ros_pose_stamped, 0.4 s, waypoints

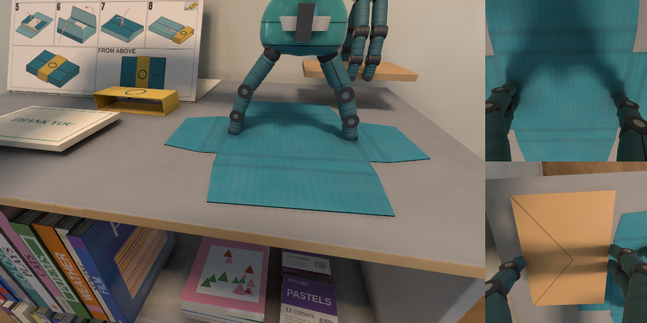R 629 -85 126, 0 -1 -100, -100 -1 0, 109, tips 0 -64 146, 12 63 147, -12 63 147. L 468 9 70, 0 0 -100, 1 -100 0, 126, tips 0 75 146, 12 -74 147, -12 -74 147. Base. Head 11 32. Camera 174 17 191, 84 16 -52, 19 -98 0
right_pose: {position: {x: 0.6295, y: -0.0849, z: 0.1262}, orientation: {x: 0.711, y: -0.703, z: 0.002, w: 0.002}}
right_gripper: {position: 0.1094}
right_thumb: {thumb_x: 0.0000, thumb_y: -0.0637, thumb_z: 0.1462}
right_index: {index_x: 0.0115, index_y: 0.0629, index_z: 0.1472}
right_middle: {middle_x: -0.0115, middle_y: 0.0628, middle_z: 0.1473}
left_pose: {position: {x: 0.4684, y: 0.0093, z: 0.0703}, orientation: {x: -1.000, y: -0.003, z: 0.002, w: 0.000}}
left_gripper: {position: 0.1261}
left_thumb: {thumb_x: 0.0000, thumb_y: 0.0753, thumb_z: 0.1456}
left_index: {index_x: 0.0115, index_y: -0.0742, index_z: 0.1466}
left_middle: {middle_x: -0.0115, middle_y: -0.0739, middle_z: 0.1465}
base: {forward: 0.0000, left: 0.0000, turn_left: 0.000}
head: {pan: 0.192, tilt: 0.553}

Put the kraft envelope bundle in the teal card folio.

right_pose: {position: {x: 0.6297, y: -0.0847, z: 0.1258}, orientation: {x: 0.707, y: -0.707, z: 0.004, w: 0.001}}
right_gripper: {position: 0.0949}
right_thumb: {thumb_x: 0.0000, thumb_y: -0.0532, thumb_z: 0.1477}
right_index: {index_x: 0.0115, index_y: 0.0545, index_z: 0.1485}
right_middle: {middle_x: -0.0115, middle_y: 0.0546, middle_z: 0.1487}
left_pose: {position: {x: 0.4675, y: 0.0091, z: 0.0734}, orientation: {x: -1.000, y: -0.005, z: 0.002, w: -0.001}}
left_thumb: {thumb_x: 0.0000, thumb_y: 0.0741, thumb_z: 0.1454}
left_index: {index_x: 0.0115, index_y: -0.0708, index_z: 0.1483}
left_middle: {middle_x: -0.0115, middle_y: -0.0720, middle_z: 0.1473}
base: {forward: 0.0001, left: 0.0001, turn_left: 0.000}
